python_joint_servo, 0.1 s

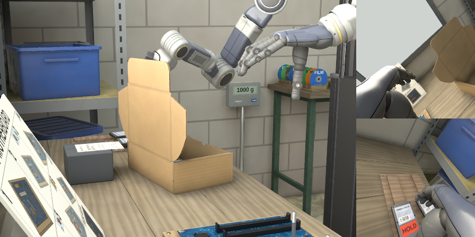R joints 44 38 -64 92 -1 -96 78, 534 -284 934, 7 5 -100, 54 -84 0, 88, tips 15 -5 124, 21 98 125, 4 98 126, -13 98 122, -28 98 106. L joints 82 51 -69 104 78 -58 -27, 518 291 1083, 37 -21 -91, -78 45 -42, 96, tips 15 12 123, 21 -106 124, 4 -106 125, -13 -107 122, -28 -104 102. Torso joints 660. Base. Camera 1116 977 1186, -49 -85 -19, -87 50 -1
right.servo_j([0.763, 0.658, -1.126, 1.604, -0.020, -1.672, 1.366])
right.gripper.move(0.088)
right.move_thumb(0.015, -0.005, 0.124)
right.move_index(0.021, 0.098, 0.125)
right.move_middle(0.004, 0.098, 0.126)
right.move_ring(-0.013, 0.098, 0.122)
right.move_little(-0.028, 0.098, 0.106)
left.servo_j([1.433, 0.891, -1.200, 1.809, 1.370, -1.007, -0.465])
left.gripper.move(0.096)
left.move_thumb(0.015, 0.012, 0.123)
left.move_index(0.021, -0.106, 0.124)
left.move_middle(0.004, -0.106, 0.125)
left.move_ring(-0.013, -0.107, 0.122)
left.move_little(-0.028, -0.104, 0.102)
torso.move(0.660)
base.move(0.000, 0.000, 0.000)

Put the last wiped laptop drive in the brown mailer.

right.servo_j([0.770, 0.669, -1.086, 1.566, -0.046, -1.718, 1.438])
right.move_index(0.021, 0.097, 0.125)
right.move_little(-0.028, 0.099, 0.105)
